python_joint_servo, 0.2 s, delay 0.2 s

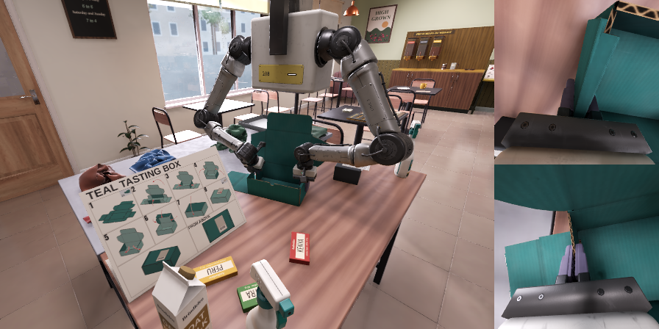R joints 21 29 -89 106 60 -91 69, 105 -98 77, -62 -11 -78, -19 98 1, 2. L joints 18 39 -104 119 11 -80 -70, 86 153 52, -2 6 -100, 21 -98 -7, 11. Torso joints 644. Base. Camera 940 521 613, -69 -57 -44, -63 78 -3
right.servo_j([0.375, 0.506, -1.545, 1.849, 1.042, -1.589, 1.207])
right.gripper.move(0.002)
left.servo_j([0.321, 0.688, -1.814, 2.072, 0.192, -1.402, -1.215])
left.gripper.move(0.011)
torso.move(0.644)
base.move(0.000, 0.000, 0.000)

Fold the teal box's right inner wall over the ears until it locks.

right.servo_j([0.372, 0.509, -1.554, 1.848, 1.020, -1.585, 1.208])
right.gripper.move(0.022)
left.servo_j([0.316, 0.650, -1.812, 2.000, 0.220, -1.420, -1.223])
left.gripper.move(0.010)
torso.move(0.643)
